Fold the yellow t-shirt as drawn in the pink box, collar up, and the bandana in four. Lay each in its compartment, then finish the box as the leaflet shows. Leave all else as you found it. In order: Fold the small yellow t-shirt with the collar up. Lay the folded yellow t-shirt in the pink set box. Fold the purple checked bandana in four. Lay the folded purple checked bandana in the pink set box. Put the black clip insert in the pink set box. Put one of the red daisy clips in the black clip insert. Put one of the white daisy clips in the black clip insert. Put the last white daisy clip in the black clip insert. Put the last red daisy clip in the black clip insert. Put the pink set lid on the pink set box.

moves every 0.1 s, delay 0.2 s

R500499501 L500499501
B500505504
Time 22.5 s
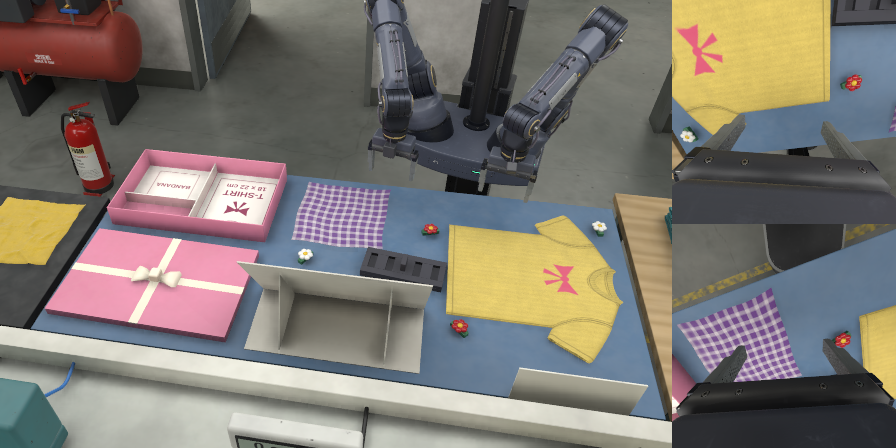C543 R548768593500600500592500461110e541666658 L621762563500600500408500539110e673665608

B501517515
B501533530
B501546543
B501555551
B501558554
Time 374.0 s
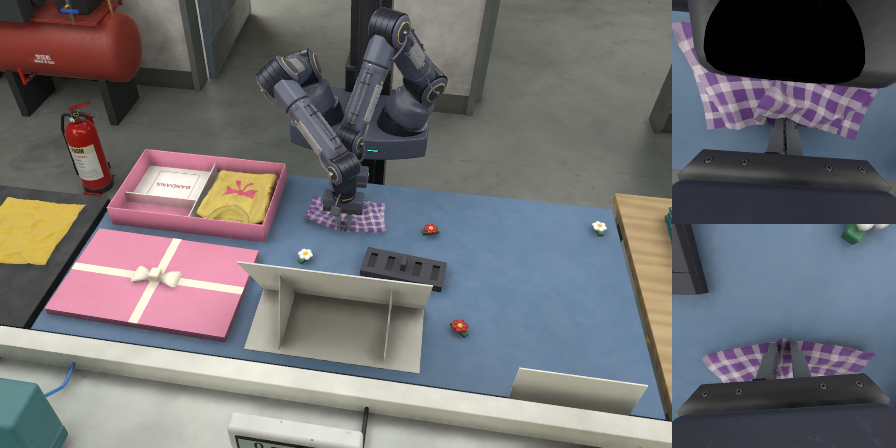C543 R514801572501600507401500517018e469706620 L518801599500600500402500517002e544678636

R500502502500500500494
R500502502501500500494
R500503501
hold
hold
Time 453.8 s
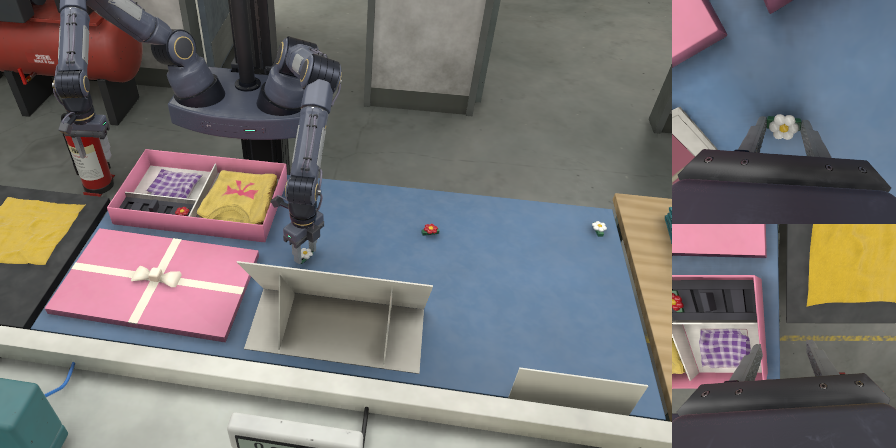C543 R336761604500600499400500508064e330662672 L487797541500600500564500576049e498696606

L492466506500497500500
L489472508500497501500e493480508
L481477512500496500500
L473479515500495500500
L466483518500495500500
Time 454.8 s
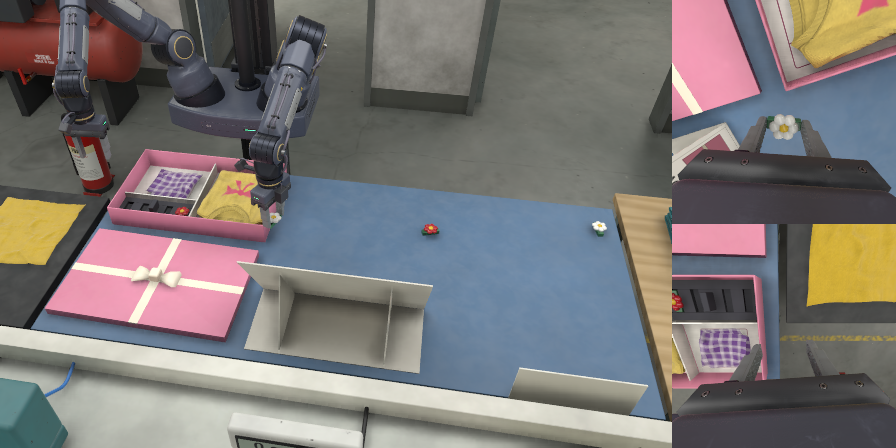C543 R336761604500600499400500508064e330662672 L464774553500600500554500584049e489675615

L463499516500494500500
L462500516500495500500
L463499516500495500500
L462499516500494501500
L462500516500494500500
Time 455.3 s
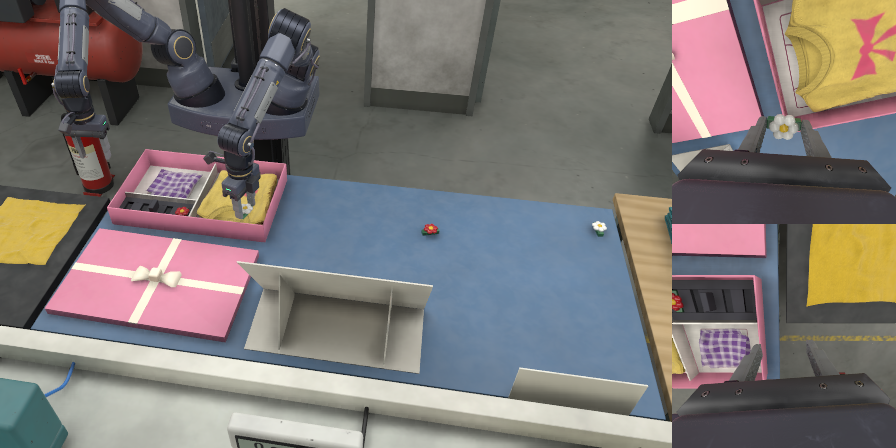C543 R336761604500600499400500508064e330662672 L445774561500600500545500589049e479671617

L462500516500494500500
L462499515500494500500
L461499515500494501500
L462499515500494501500
L462499515500494500500
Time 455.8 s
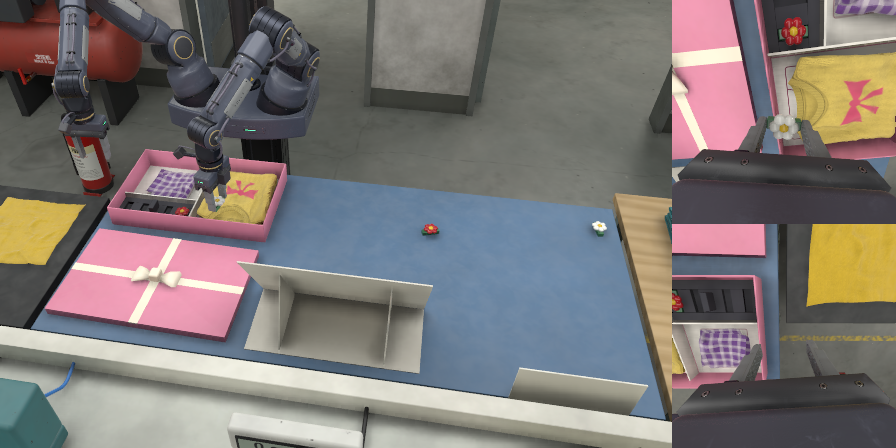C543 R335761604500600499400500508064e330662672 L425774568500600500535500594049e467670619

L461499514500494500500
L462500514500495500500
L462500513500495501500
L462499513500496501500
L462499512500496500500
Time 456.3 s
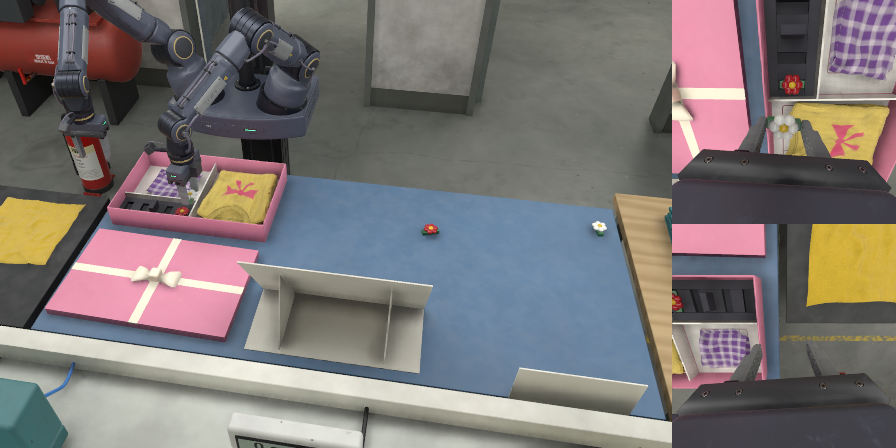C543 R335761604500600499400500508064e330662672 L405774575500600500525500597049e454672621

L461499513499497500500
L462500512499497500500
L462501511500497501500
L461505511
L460509511500498500500
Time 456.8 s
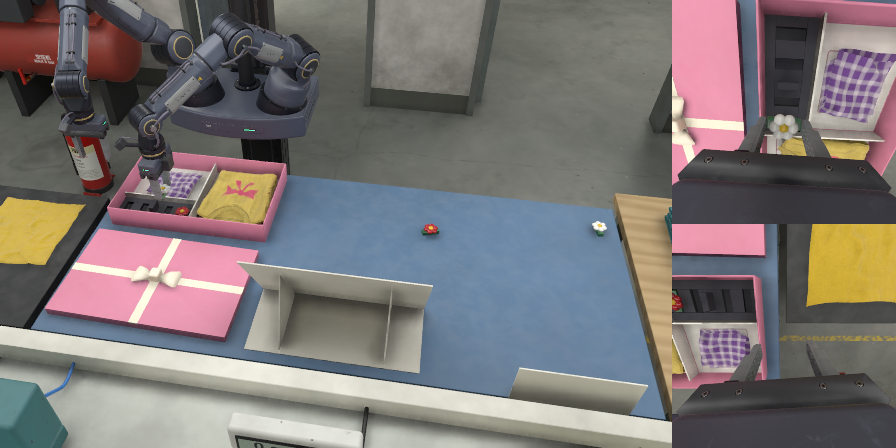C543 R335761604500600499400500508064e330662672 L385774581500600500519500598049e441677624

L465514509
L475517506
L485518504
L493517503
L498511501
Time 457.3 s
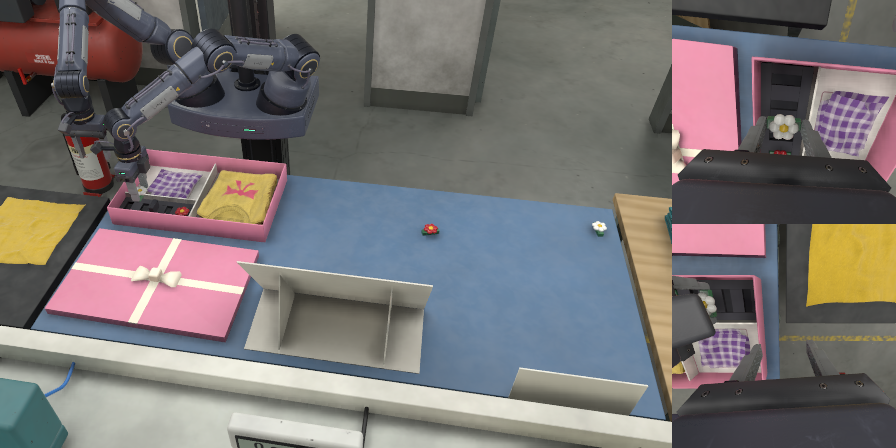C543 R335761604500600499400500508064e330662672 L367780585501600500517500599049e428689626

hold
hold
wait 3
L502499501
hold
hold
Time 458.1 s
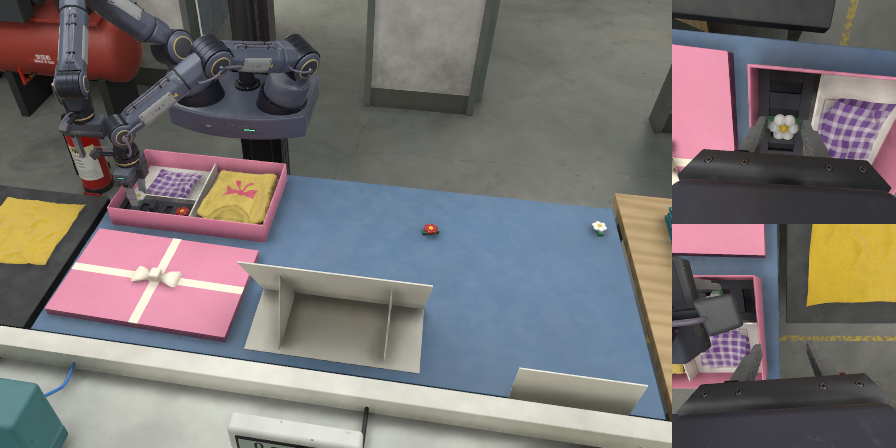C543 R335761604500600499400500508064e330662672 L366784585500600500517500599049e425693625

hold
L501500501
L502502500
L502504500
L502506500
L501506501
L501505501
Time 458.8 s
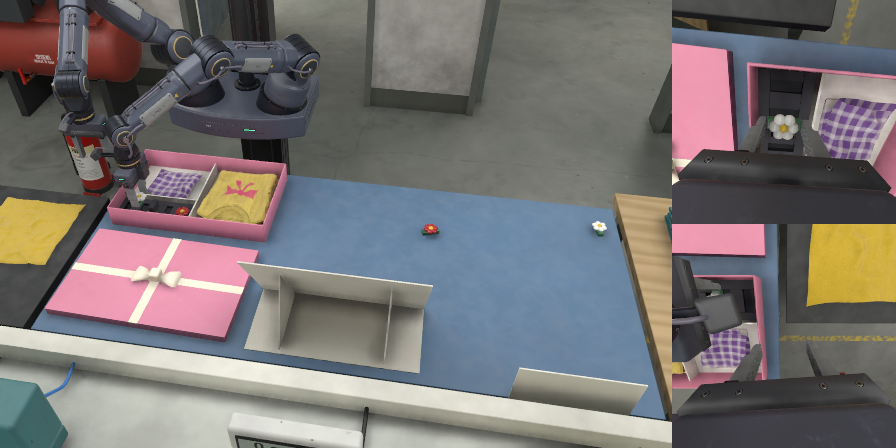C543 R335761604500600499400500508064e330662672 L366785585500600500517500599049e425693625

L501504501
L502505501
L501505501
L501505501
L501505500
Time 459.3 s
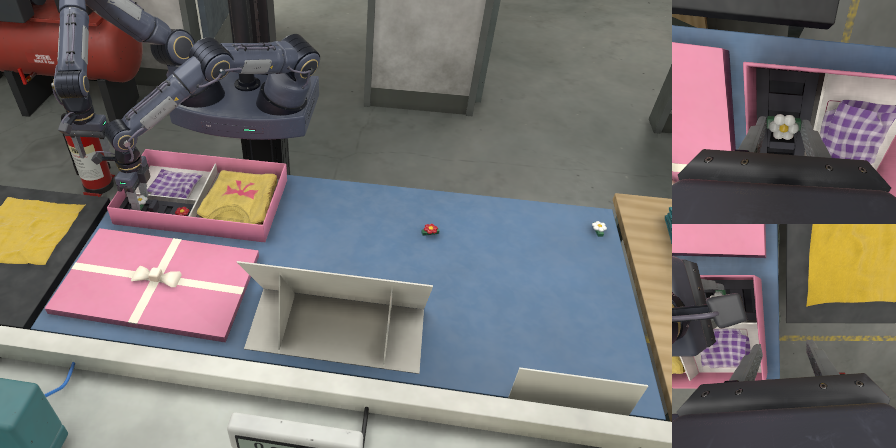C543 R335761604500600499400500508064e330662672 L366789585500600500517500599049e425695625

L501505501
L501504501
L501502501
L501502501
L501503501
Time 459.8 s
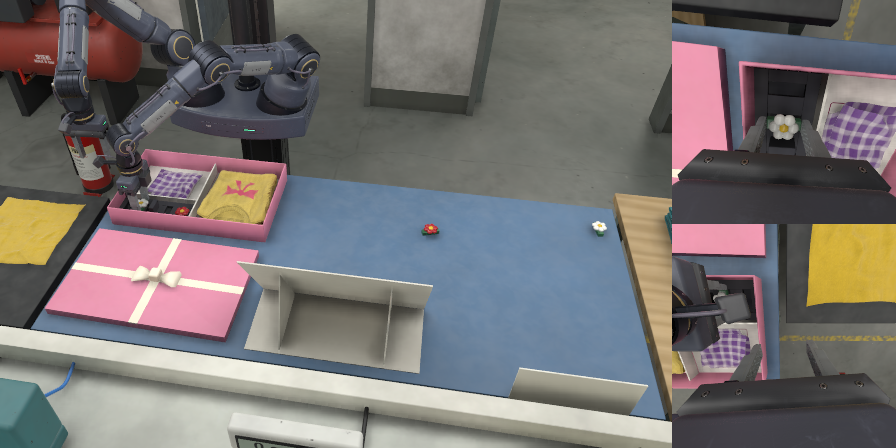C543 R335761604500600499400500508064e330662672 L366792585500600500517500599049e424697624

L501503501
L501503500
L501502501
L501503501
L501503501
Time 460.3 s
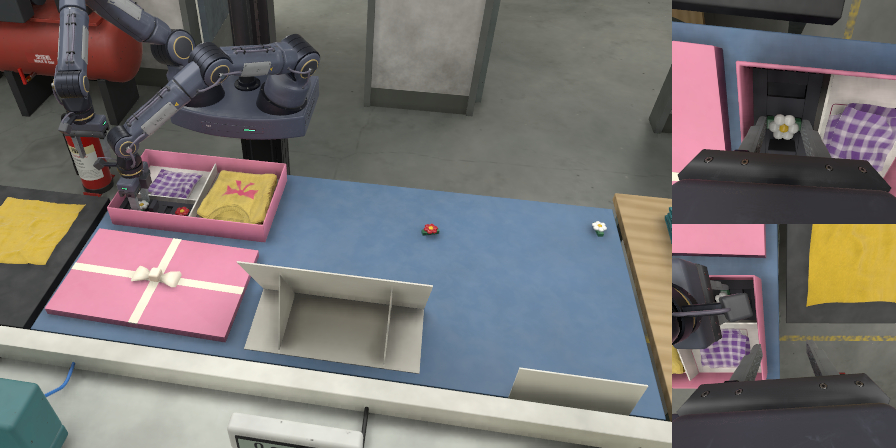C543 R335761604500600499400500508064e330662672 L366793585500600500517500599049e424698624

L501503501
L501502500
L501503500
L501499501
hold
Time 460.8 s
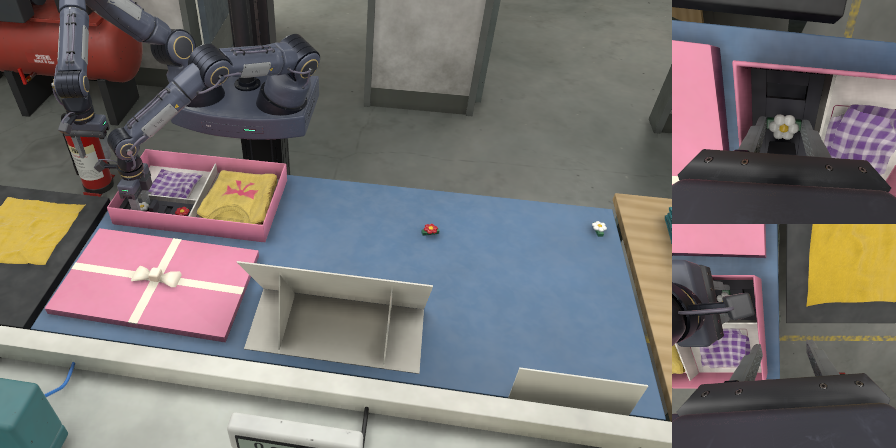C543 R335761604500600499400500508064e330662672 L366795585500600500517500599049e424699624

hold
hold
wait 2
L501499500500500500510
L501499500500500500506
hold
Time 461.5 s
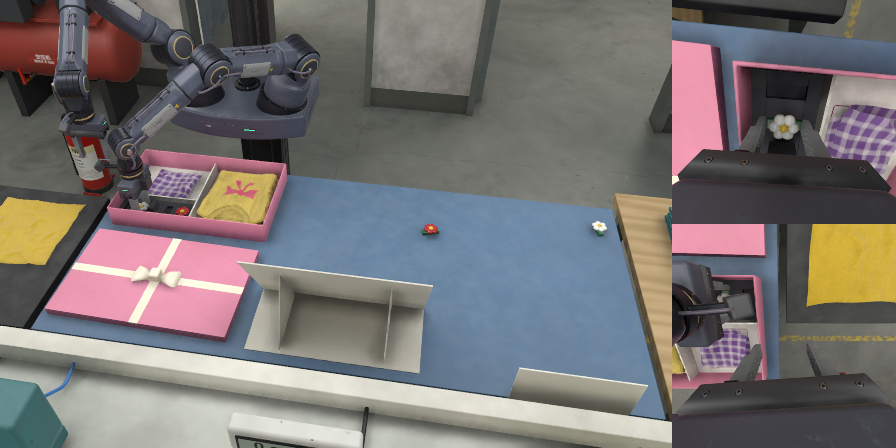C543 R335761604500600499400500508064e330662672 L366795585500600500517500599049e424699624

hold
hold
hold
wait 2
L502489501
L502477501
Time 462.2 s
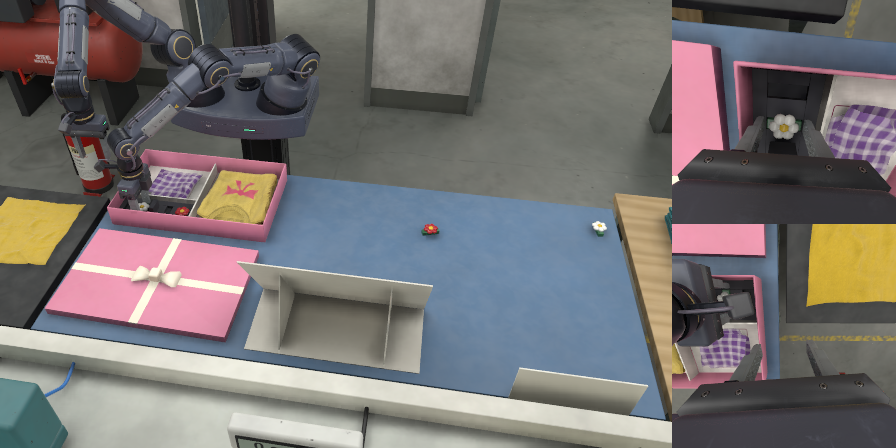C543 R335761604500600499400500508064e330662672 L366795585500600500517500599055e424699624

L502466501
L506463501
R503499501 L517463500
R505499500 L530467499
R507500500 L544475498
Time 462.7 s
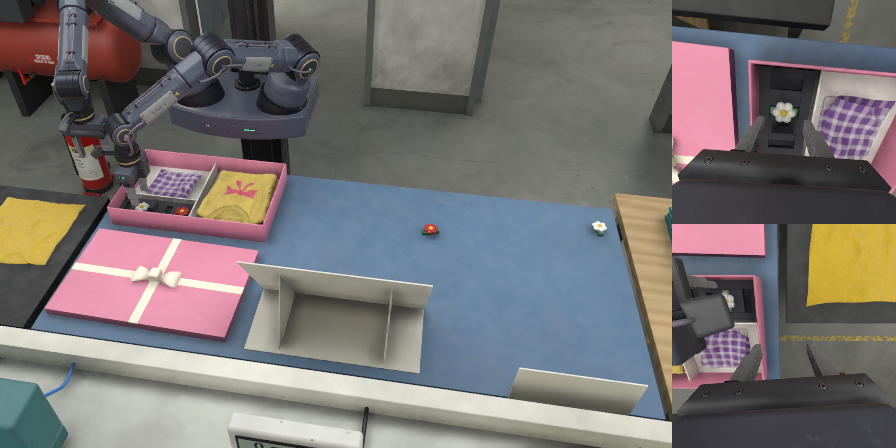C543 R335761604500600499400500508064e330662672 L368782585500600500517500599055e426692625

R509501500 L551484499500500500503
R511501500 L554491499
R514501499 L551496500501500500504
R517502498500499500500 L549499499501499500500
R520503498501498500500 L549500500500499500500
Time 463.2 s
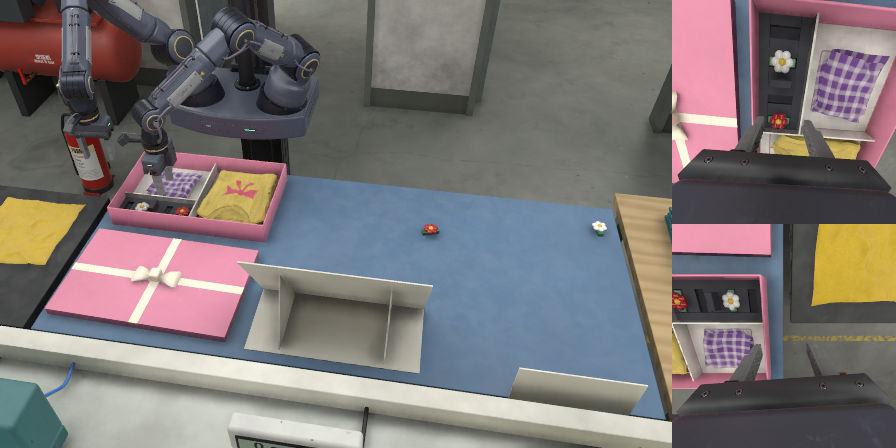C543 R339762604500600499400500508064e331662671 L390772584500600500517500599059e443674625

R524503498 L550499500500499500500
R526503498500498500500 L551499501500499500500
R528503497499498500500 L550499501500498500500
R529504497500497500500 L551500501500498500503
R531504496500497500500 L551499500500498500500
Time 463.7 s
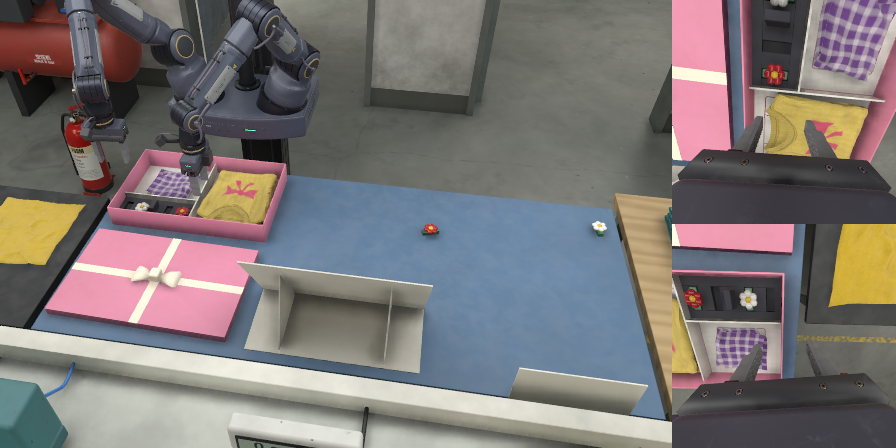C543 R350764602500600500400500505064e333662666 L415772584499600500515500599059e459665625

R532504496500497500500 L552500501500498499504
R533504496500497500500 L552499502500498499500
R532504497500497500500 L550499502
R532505497500497500500 L550499501500498500500
R532505496499497500500 L550500502
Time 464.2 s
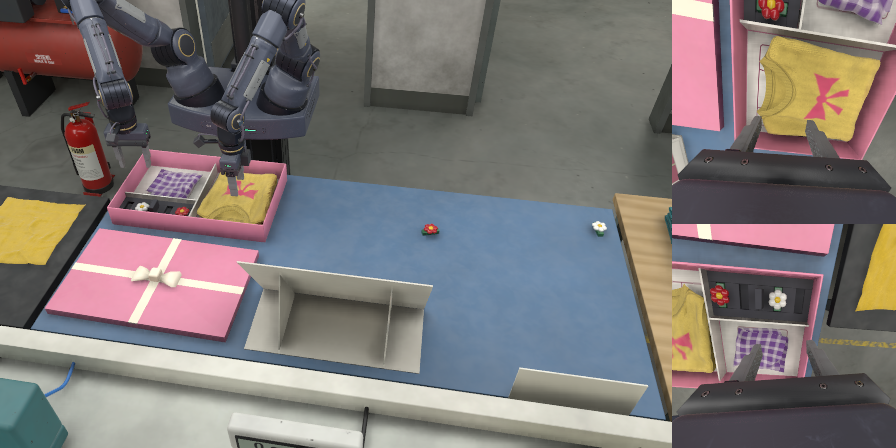C543 R366766600500600500400500499064e337664659 L441772584500600500511500599063e475660628

R531505496499497500500 L551500502500498500500
R530504497500498500500 L551499502
R529503497500498500500 L550499502500498500500
R529503497500498500500 L549500503
R528504497500497500500 L548500504
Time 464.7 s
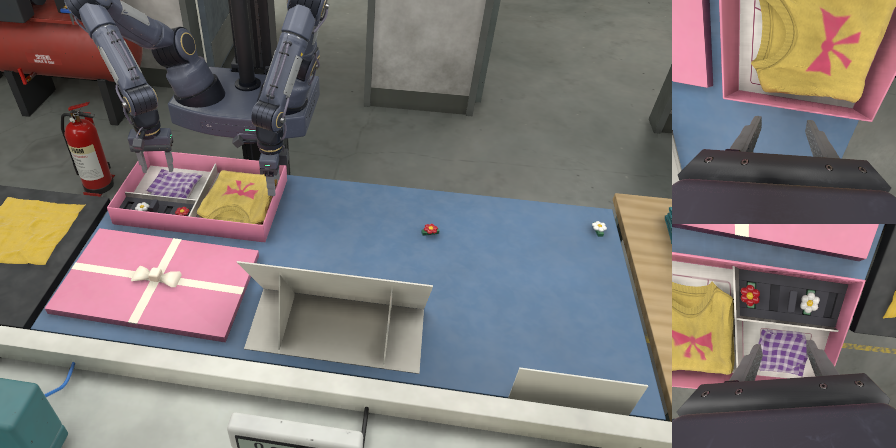C543 R382769598500600500400500495064e343666651 L467772584499600500509500600063e490657633

R528504497 L549500504500499499500
R529504497500498499500 L549501504500498499500e516500507
R529504497499497499500 L549502504
R529504497 L549501503500499500500
R529503497500498500500 L550501504500498500500
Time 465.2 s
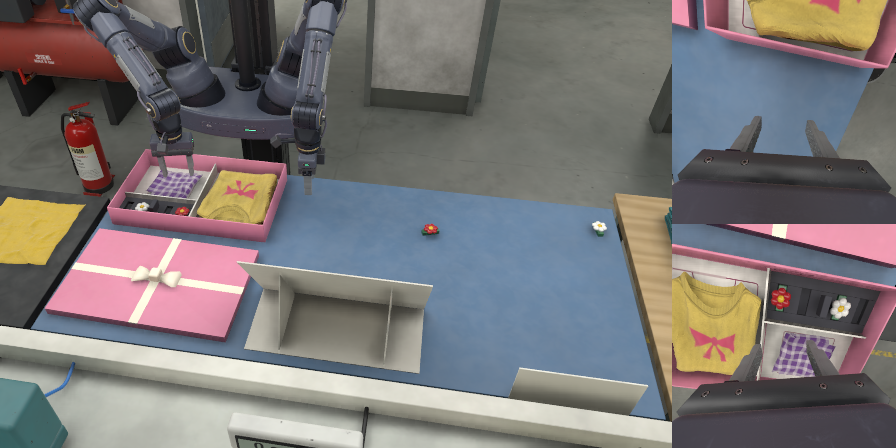C543 R397771596500600500400500491064e350669643 L492773586500600500506500600063e502656638

R529503497500498500500 L549502504
R529504497500497500500 L549502505
R529504496500497500500 L549502505500499500500
R530504497500497500500 L548502505500498500500
R531504497 L549502505
